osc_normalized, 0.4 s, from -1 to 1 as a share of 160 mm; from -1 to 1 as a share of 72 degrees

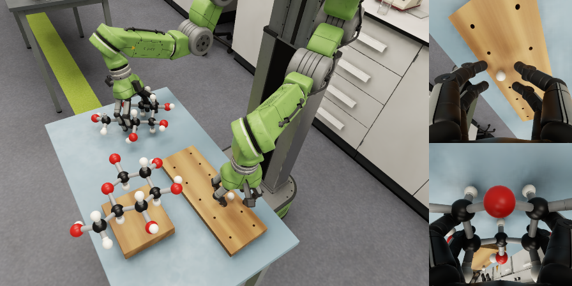R 478 -108 42, -12 31 -94, -93 -37 0, 92, tips 16 -58 146, 18 50 145, -18 51 145, -18 -51 145. L 434 297 61, -6 -9 -99, 87 -50 0, 39, tips 18 27 147, 18 -27 146, -18 -27 146, -18 28 146. Base. Camera 781 573 716, -47 -50 -73, -78 62 8

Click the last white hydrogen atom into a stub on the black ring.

[0.000, 0.000, 0.000, 0.000, 0.000, 0.000, -0.22, 0.000, 0.000, 0.000, 0.000, 0.000, 0.000, 0.000, 0.000, 0.000, 0.000, 0.000, 0.000, -0.001, -0.002, -0.039, -0.002, -0.004, -0.001, 0.42, 0.000, -0.022, 0.000, 0.000, 0.019, 0.000, 0.000, 0.022, 0.001, 0.000, -0.016, 0.000, 0.000, 0.000, 0.000]
